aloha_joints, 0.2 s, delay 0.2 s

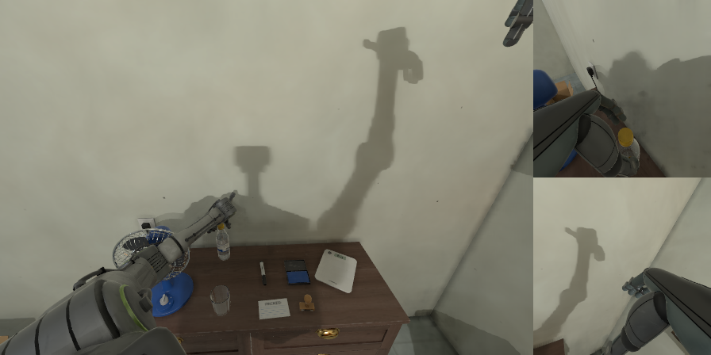R joints 115 11 48 14 -100 31, 774 31 1767, 34 21 -92, 94 -2 34, 114, tips 18 -13 147, 25 124 148, 5 125 149, -15 125 145, -33 123 122. L joints 15 52 79 10 -88 121, 581 792 1016, 44 15 -89, 45 -89 7, 70, tips 18 -11 148, 28 -97 149, 8 -100 149, -12 -47 79, -25 -47 71. Torso joints 915. Camera 126 66 1676, 67 60 -43, 67 -74 0
[0.255, 0.911, 1.384, 0.183, -1.542, 2.112, 0.61, 0.018, -0.011, 0.148, 0.028, -0.097, 0.149, 0.008, -0.100, 0.149, -0.012, -0.047, 0.079, -0.025, -0.047, 0.071, 2.003, 0.187, 0.843, 0.244, -1.743, 0.546, 1.00, 0.018, -0.013, 0.147, 0.025, 0.124, 0.148, 0.005, 0.125, 0.149, -0.015, 0.125, 0.145, -0.033, 0.123, 0.122, 0.915]

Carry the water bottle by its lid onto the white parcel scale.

[0.259, 0.903, 1.371, 0.174, -1.532, 2.108, 0.49, 0.018, -0.019, 0.148, 0.028, -0.092, 0.149, 0.008, -0.091, 0.149, -0.012, -0.048, 0.079, -0.025, -0.046, 0.071, 2.003, 0.187, 0.842, 0.244, -1.742, 0.546, 1.00, 0.018, -0.013, 0.147, 0.025, 0.124, 0.148, 0.005, 0.125, 0.149, -0.015, 0.125, 0.145, -0.033, 0.123, 0.122, 0.915]
